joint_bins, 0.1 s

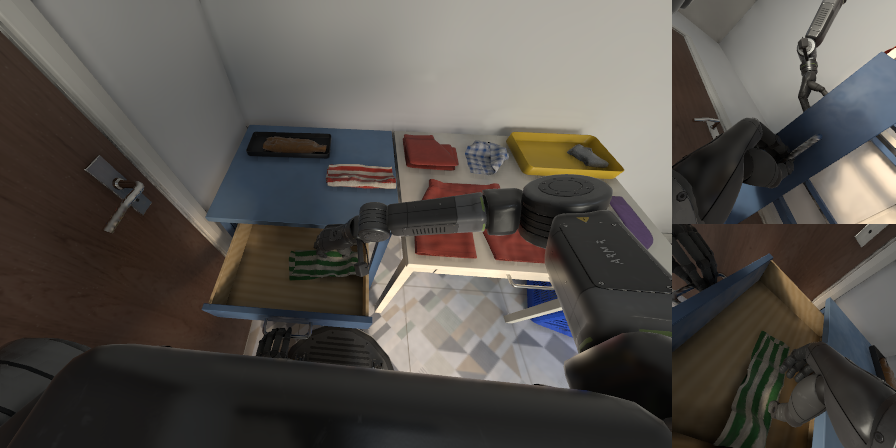R joints 77 22 -111 100 62 -34 2, 368 38 760, 10 -7 -99, 6 100 -7, 44, tips 15 18 125, 21 76 126, 4 76 125, -13 77 122, -27 79 109. L joints -32 25 -50 82 -132 -82 139, 151 152 690, 89 2 -45, -45 2 -89, 0, tips 15 -41 124, 22 -52 126, 5 -48 124, -12 -51 122, -28 -52 109. Torso joints 297. Base. Head 5 55. Camera 80 7 1374, 54 5 -84, 9 -100 0

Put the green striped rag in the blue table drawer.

128 127 129 128 128 127 129 116 128 128 128 128 128 128 128 128 128 128 128 128 128 128 128 128 128 128 128 128 128 128 0 128 128 128 128 130 127 128 128 128 128 128 128 128 128 128 128 128 128 128 128 128
